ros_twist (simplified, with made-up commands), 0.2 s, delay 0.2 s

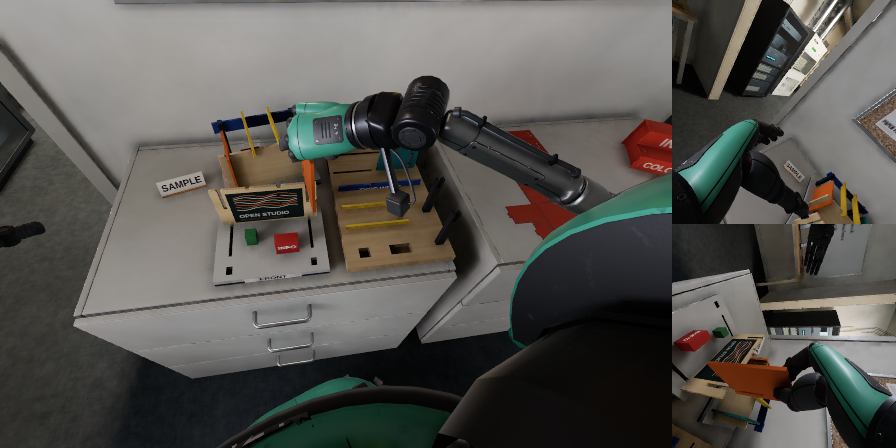R 475 -174 981, 69 -12 -71, 24 97 7, 1, tips 16 39 125, 25 54 126, 7 56 125, -10 42 56, -22 42 51. L 460 220 1026, 65 -70 -31, -71 -70 10, 96, tips 15 12 123, 21 -106 124, 4 -106 125, -13 -107 122, -28 -104 102. Base. Head -26 50. Camera 108 -34 1318, 51 -29 -81, -44 -90 4

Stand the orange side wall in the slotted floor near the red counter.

right_twist: {linear: {x: 0.010, y: -0.001, z: -0.046}, angular: {x: 0.05, y: 0.02, z: -0.27}}
right_gripper: {position: 0.000}
right_thumb: {thumb_x: 0.000, thumb_y: 0.000, thumb_z: 0.000}
right_index: {index_x: 0.000, index_y: 0.000, index_z: 0.000}
right_middle: {middle_x: 0.000, middle_y: 0.000, middle_z: 0.000}
right_ring: {ring_x: 0.000, ring_y: 0.000, ring_z: 0.000}
right_little: {little_x: 0.000, little_y: 0.000, little_z: 0.000}
left_twist: {linear: {x: 0.000, y: 0.000, z: 0.000}, angular: {x: 0.00, y: 0.00, z: 0.00}}
left_gripper: {position: 0.096}
left_thumb: {thumb_x: 0.000, thumb_y: 0.000, thumb_z: 0.000}
left_index: {index_x: 0.000, index_y: 0.000, index_z: 0.000}
left_middle: {middle_x: 0.000, middle_y: 0.000, middle_z: 0.000}
left_ring: {ring_x: 0.000, ring_y: 0.000, ring_z: 0.000}
left_little: {little_x: 0.000, little_y: 0.000, little_z: 0.000}
cmd_vel: {linear: {x: 0.000, y: 0.000}, angular: {z: 0.00}}
head: {pan: 0.00, tilt: 0.00}
